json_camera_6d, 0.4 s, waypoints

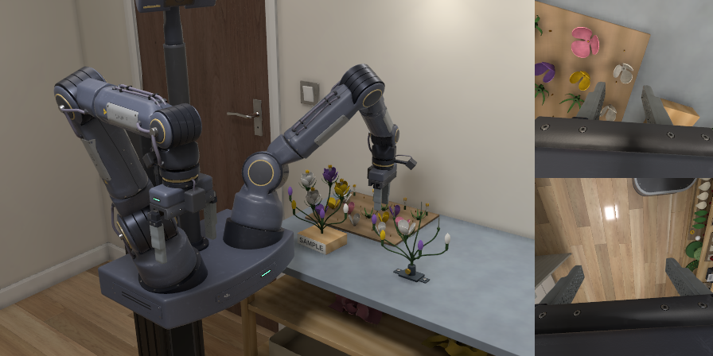R -147 119 1255, 4 93 36, 67 -29 68, 110. L 352 78 2133, 1 93 37, -53 32 -79, 48. Base. Camera 973, -4 -93 -36
{"right": {"position": [-0.147, 0.119, 1.255], "rotation": [-0.743, -0.215, 0.634, 0.669, -0.295, 0.683], "gripper": 0.110}, "left": {"position": [0.352, 0.078, 2.133], "rotation": [0.848, 0.184, -0.498, -0.530, 0.319, -0.785], "gripper": 0.048}, "base": [0.000, 0.000, 0.000]}

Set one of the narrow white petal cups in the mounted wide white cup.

{"right": {"position": [-0.147, 0.119, 1.255], "rotation": [-0.743, -0.213, 0.635, 0.669, -0.295, 0.683], "gripper": 0.110}, "left": {"position": [0.355, 0.147, 2.161], "rotation": [0.834, 0.170, -0.525, -0.551, 0.319, -0.771], "gripper": 0.048}, "base": [0.000, 0.000, 0.000]}
